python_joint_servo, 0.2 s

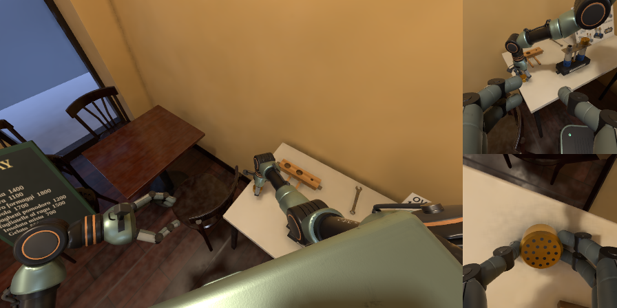R joints 19 5 51 5 -71 30, 493 -283 21, 0 0 -100, 84 -55 0, 39, tips 0 -28 145, 12 28 146, -12 27 146. L joints -14 21 136 77 -84 30, 334 72 402, 11 -88 -46, -99 -7 -11, 42, tips 0 30 146, 12 -29 147, -12 -29 147. Torso joints 930. Base. Head -18 53. Camera 124 -23 883, 57 -19 -80, -31 -95 0
right.servo_j([0.337, 0.084, 0.896, 0.085, -1.234, 0.522])
right.gripper.move(0.039)
right.move_thumb(0.000, -0.028, 0.145)
right.move_index(0.012, 0.028, 0.146)
right.move_middle(-0.012, 0.027, 0.146)
left.servo_j([-0.249, 0.363, 2.379, 1.350, -1.473, 0.519])
left.gripper.move(0.042)
left.move_thumb(0.000, 0.030, 0.146)
left.move_index(0.012, -0.029, 0.147)
left.move_middle(-0.012, -0.029, 0.147)
torso.move(0.930)
base.move(0.000, 0.000, 0.000)
head.move(-0.314, 0.925)

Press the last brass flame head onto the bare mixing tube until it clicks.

right.servo_j([0.299, 0.089, 1.027, 0.088, -1.325, 0.530])
right.gripper.move(0.024)
right.move_thumb(0.000, 0.000, 0.133)
right.move_index(0.012, 0.004, 0.138)
right.move_middle(-0.012, 0.004, 0.138)
left.servo_j([-0.251, 0.365, 2.380, 1.350, -1.471, 0.518])
left.move_thumb(0.000, 0.030, 0.145)
base.move(0.000, 0.000, 0.001)
